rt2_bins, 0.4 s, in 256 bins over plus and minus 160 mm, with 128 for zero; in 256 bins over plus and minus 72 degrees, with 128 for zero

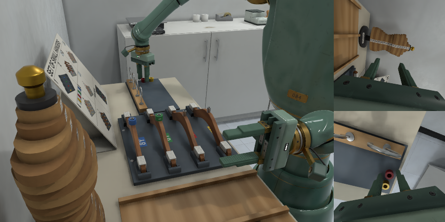R 264 -661 26, 0 0 -100, 17 -99 0, 36. L 540 78 189, 93 -36 0, 0 0 100, 52. Base. Camera 869 322 487, -53 -70 -49, -80 60 0

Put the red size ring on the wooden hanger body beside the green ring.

0 128 128 127 128 128 128 228 128 128 128 128 128 128 134 128 128 128
